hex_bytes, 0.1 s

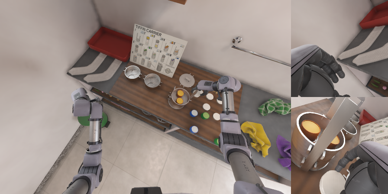R 380 749 326, -2 100 1, -89 -2 46, 33, tips 14 12 124, 23 78 126, 5 44 66, -12 41 58, -27 39 53. L -389 681 271, -16 97 20, 57 25 -78, 32, tips 15 -23 124, 23 -71 125, 5 -70 125, -13 -70 122, -33 -71 109. Base. Camera 856, 0 93 36, 100 0 0

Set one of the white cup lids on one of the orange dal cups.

7C290E78F80480E76FCE6800800800800800800800800800800800800800800800800800800800800800A9F800800800800800800800800800800800800800800800800800800
